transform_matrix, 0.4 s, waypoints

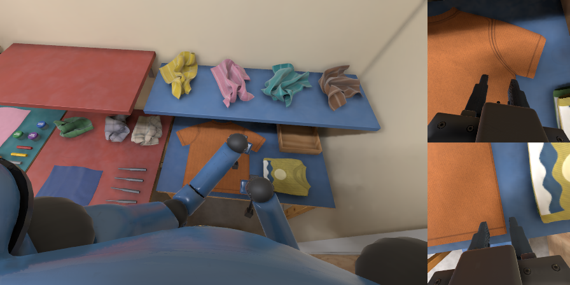R 348 -115 853, 34 0 -94, 1 -100 0, 35. L 541 -80 853, 48 -18 -86, -34 -94 0, 36. Base. Camera 97 7 1601, 51 6 -86, 11 -99 0
right matrix: 0.939 0.006 0.344 0.348 0.007 -1.000 -0.002 -0.115 0.344 0.004 -0.939 0.853; gripper: 0.035
left matrix: 0.809 -0.345 0.476 0.541 -0.297 -0.939 -0.175 -0.080 0.507 0.001 -0.862 0.853; gripper: 0.036
base: 0.000 0.000 0.000

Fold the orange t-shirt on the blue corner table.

right matrix: 0.928 0.004 0.372 0.346 0.001 -1.000 0.006 -0.104 0.372 -0.005 -0.928 0.835; gripper: 0.030
left matrix: 0.747 -0.410 0.524 0.614 -0.336 -0.912 -0.235 -0.180 0.574 0.000 -0.819 0.836; gripper: 0.030
